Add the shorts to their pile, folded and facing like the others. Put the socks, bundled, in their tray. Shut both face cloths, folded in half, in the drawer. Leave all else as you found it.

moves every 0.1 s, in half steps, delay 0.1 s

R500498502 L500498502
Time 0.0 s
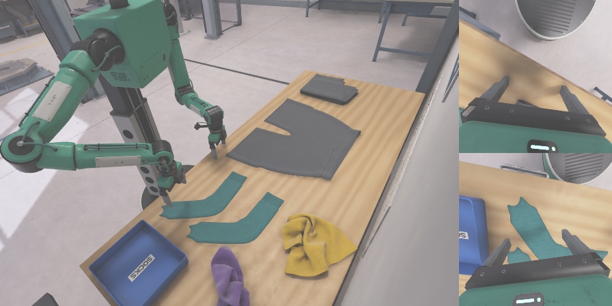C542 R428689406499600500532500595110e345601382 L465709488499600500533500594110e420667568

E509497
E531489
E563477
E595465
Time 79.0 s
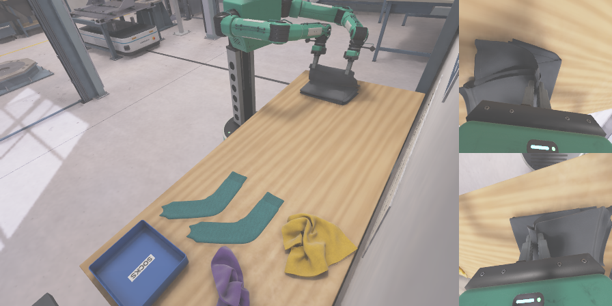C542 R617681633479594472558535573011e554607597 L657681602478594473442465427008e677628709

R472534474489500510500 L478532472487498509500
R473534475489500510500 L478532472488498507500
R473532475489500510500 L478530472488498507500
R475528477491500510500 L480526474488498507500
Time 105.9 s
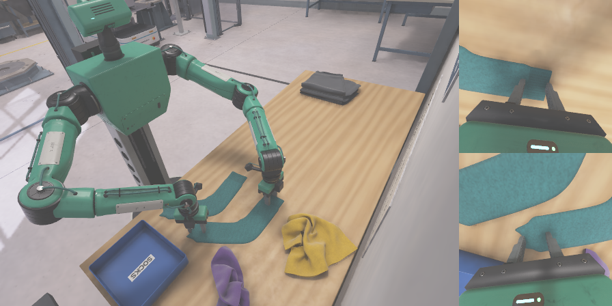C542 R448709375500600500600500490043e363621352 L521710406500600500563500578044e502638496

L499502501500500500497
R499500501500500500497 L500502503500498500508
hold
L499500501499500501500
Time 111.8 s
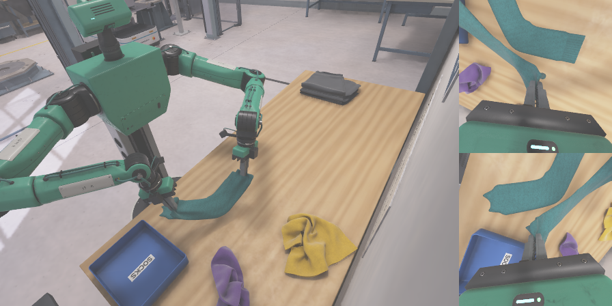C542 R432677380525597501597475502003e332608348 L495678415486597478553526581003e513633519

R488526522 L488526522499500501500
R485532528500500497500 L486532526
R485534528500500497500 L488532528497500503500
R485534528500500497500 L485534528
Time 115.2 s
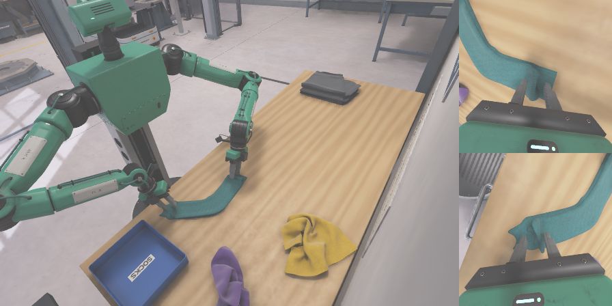C542 R418703402534594501594466502036e327624350 L484704439480593469550537578036e511648548

R486470502500500511504e509476495 L507470516506500495504
R484466501498500513500e510472493 L508466517507500496500
R484464501500500514500 L511464517509500495500
R489456502501500518500 L511454520513500491500
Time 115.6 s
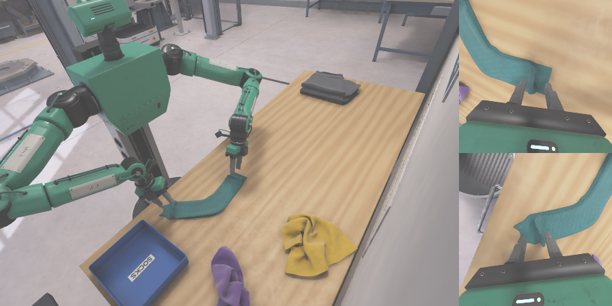C542 R415697402525597501597475502040e328619349 L486697442483595474551531580040e513644548

R497446503499500523504 L511446520517500489504
R503442503499500523500 L511444520519500488500e515458475
R501448501498500521500 L509448519517500489500
R500466503498500513500 L504466513511500495500
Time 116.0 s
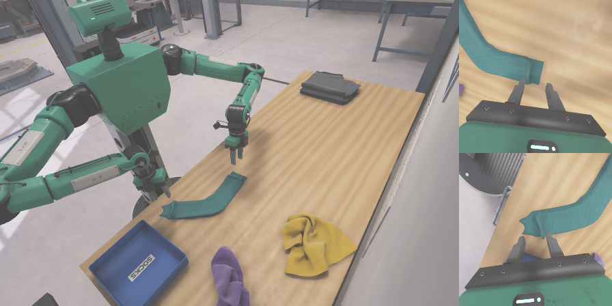C542 R415685402509600500600491503044e336612348 L489686446492599486553516583044e516635544

L500486506504500499500
hold
hold
hold
hold
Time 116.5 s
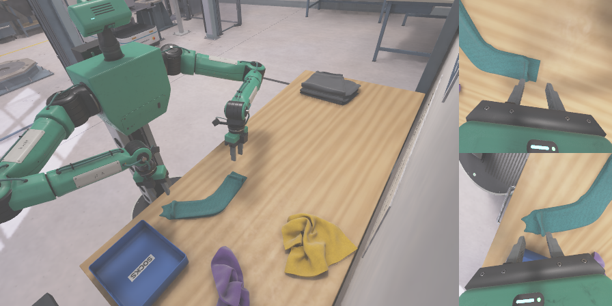C542 R415684402507600500600493502044e337611348 L489684447492599488553514583044e516634543

L497500500
hold
L499500501
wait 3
R506534497501500504503
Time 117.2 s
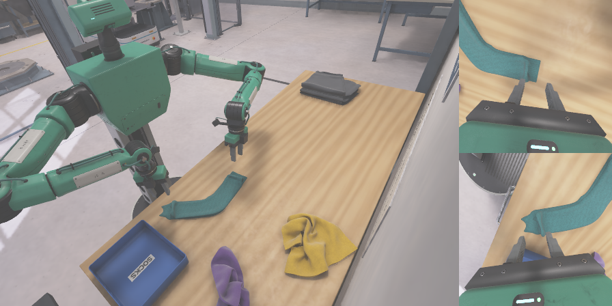C542 R415684402507600500600493502044e337611348 L489684447492599488553514583044e516635543

R513570493500500508505e538528503
R517582492500500508500e545530504
R517576495500500508500
R509554497 L499498501
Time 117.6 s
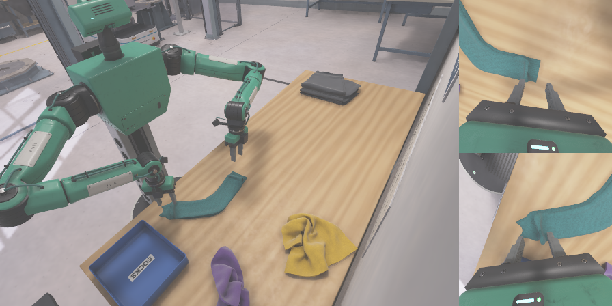C542 R418700400500600500600500502049e345618349 L489685447492599488553514583044e516635543

R500532500
R497522500
R497524503
R500524503
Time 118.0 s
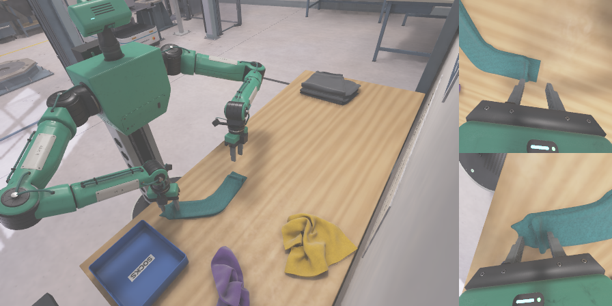C542 R418708400500600500600500502049e346622350 L489684447492599488553514583044e516635543

R501522501
R499512501
hold
hold
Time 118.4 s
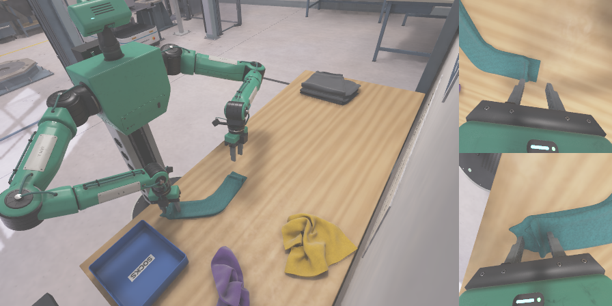C542 R419709400501600500600499502049e346623350 L489684447492599488553514583044e516635543

R500506500500500503494
R503506500500500503488
hold
R500506503500500503494
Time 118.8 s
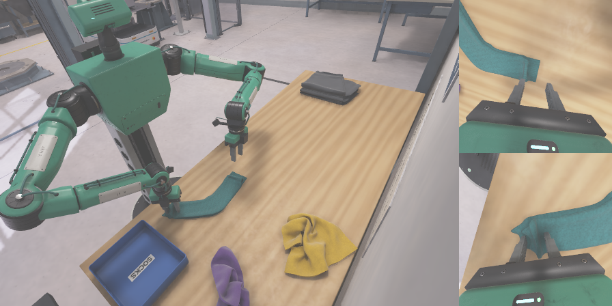C542 R419709400501600500600499502037e347623350 L489685447492599488553514583044e516635543

R501506501
R501506501501500501492
R504506502
R501506501499500501495
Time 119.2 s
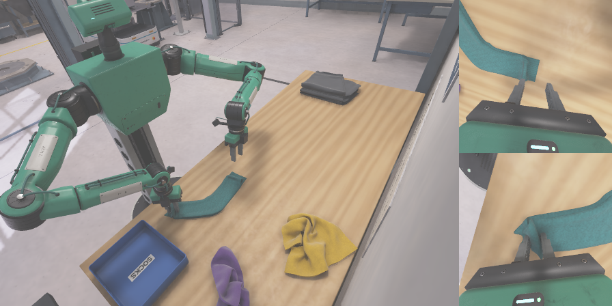C542 R421709400501600500600499502018e348623350 L489684447492599488553514583044e516635543

R501506501
R501506501500500503493
R503506500501500501500
R501506501501500501496
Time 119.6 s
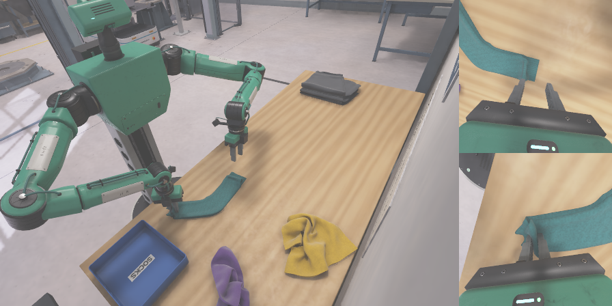C542 R421709400500600500600500503011e349623350 L489684447492599488553514583044e516635543

R501506501
R501506501
R504506502
R504506502
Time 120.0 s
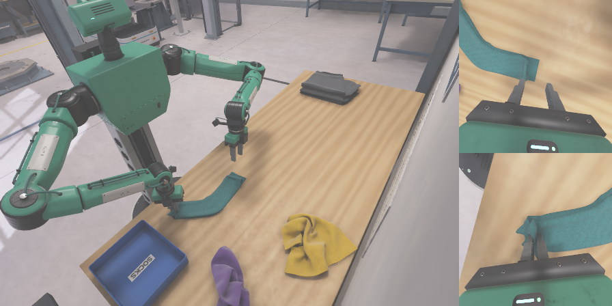C542 R422709400500600500600500502007e350624350 L489684447492599488553514583044e516635543

hold
hold
hold
R504494502499500501500
R510484502500500503500e520486501
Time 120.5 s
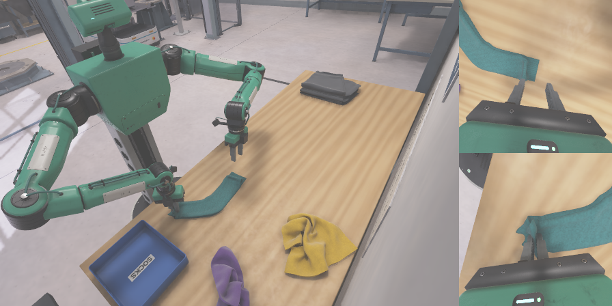C542 R423708400499600500600501502006e351623350 L489685447492599488553514583044e516635543

R516474502501500504500
R518468502500500506500
R525464504500504511500
R532460505501506516500
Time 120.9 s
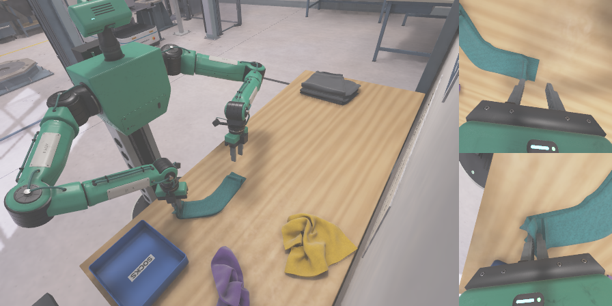C542 R427702400494600500600506501006e357620351 L489684447492599488553514583044e516635543

R539456504499506517500
R542456504501506518500
R542456504501506518500
R542454504499506517500
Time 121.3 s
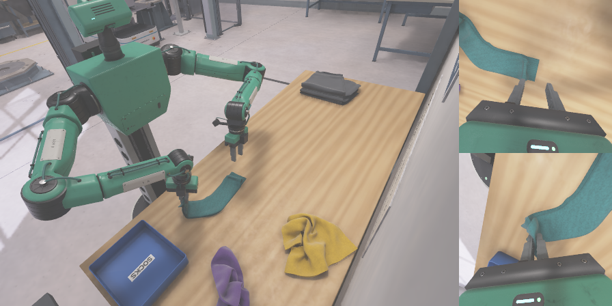C542 R438692401479598501598521496006e370616354 L489684447492599488553514583044e516635543

R542456504499506517500
R539458504499506517500
R524474505500504511500
R507492502
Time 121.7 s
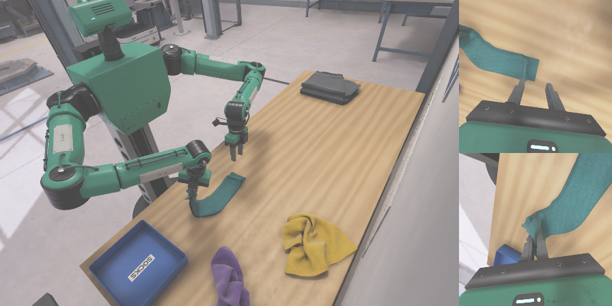C542 R445685402469595502595531493006e381613358 L489685447492599488553514583044e516635543

hold
hold
hold
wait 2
R499496501e504492502
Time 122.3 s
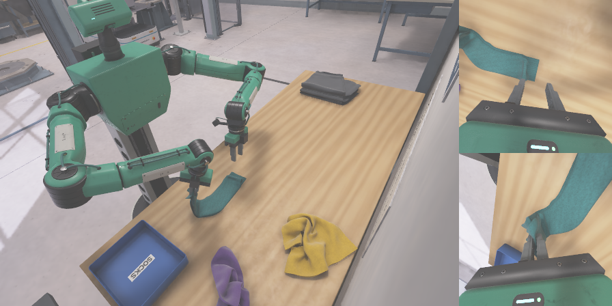C542 R445685401469595502595531492006e382613358 L489685447492599488553514583044e516635543

R499488501e504486502 L497488500e500490494
R499474501e501476501 L497474500e500474494
R496460501e501466501 L499460501e500462497
R497450500e500458500 L499448501e500458497
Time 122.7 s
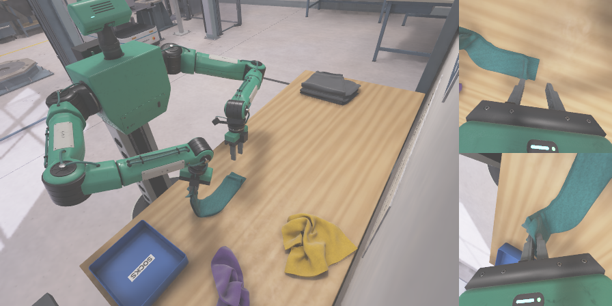C542 R445681401469595502595531492006e382607358 L489681447492599488553514583044e516629543

R499450501e501458501 L499450501e500458494
R499458501e501462501 L497458500e500462494
R497462500e501466501 L499462501e499464496
R497458500e501462501 L499458501e500462497
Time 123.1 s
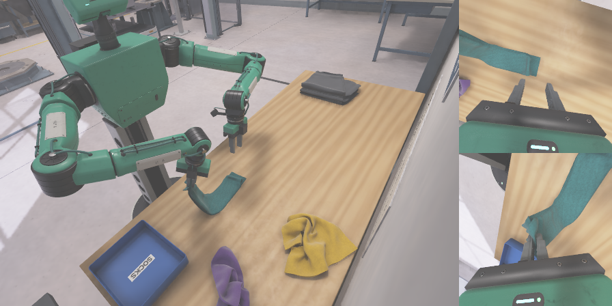C542 R445671401469595502595531492006e381598358 L489671447492599488553514583044e516620543

R499460501e503464500 L499460501e500464497
R499466501e504468502 L497464500e499468496
R499466501e503466503 L497464500e499466496
R497470500e504468502 L499470501e497466497
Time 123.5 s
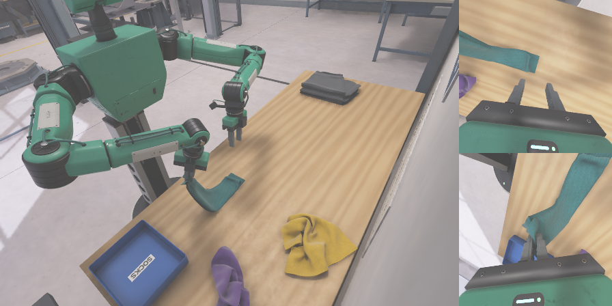C542 R445663401469595502595531492006e382589358 L489662447492599488553514583044e516612543

R497484500e503482503 L499484501e499478499
hold
hold
hold
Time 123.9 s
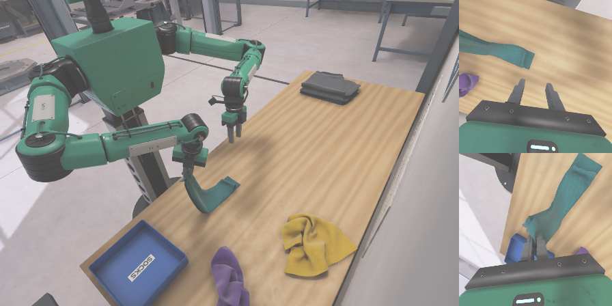C542 R445660401469595502595531492006e382587358 L489660447492599488553514583044e516609543

hold
hold
hold
L496500501
L484504498498500507500
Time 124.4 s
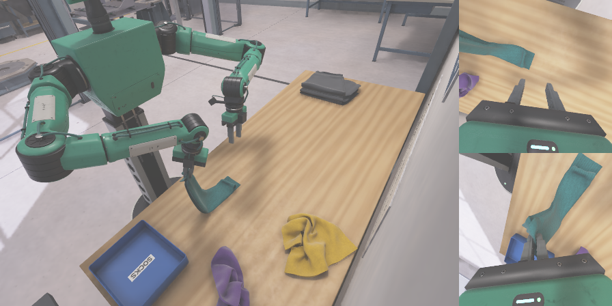C542 R445660401469595502595531492006e382587358 L489660447492599488553514583044e516609543

L462510492494498517500
L438516487491496528500
L414518482487494542500e489534502
L396512474486490555500e486542508
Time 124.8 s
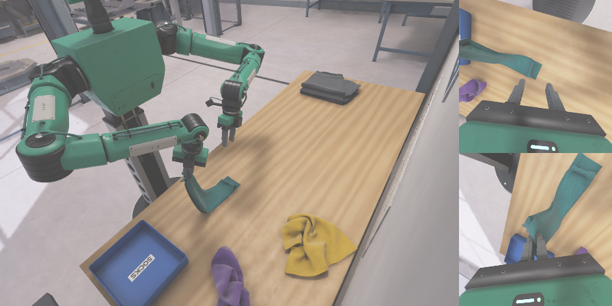C542 R445660401469595502595531492006e382587358 L473663443467592480543534583044e514615544

L384502469482484566500e477556511
L379488465483476576500e471566516
L385472462485468583500e464572520
L405458457486460587500e458576526
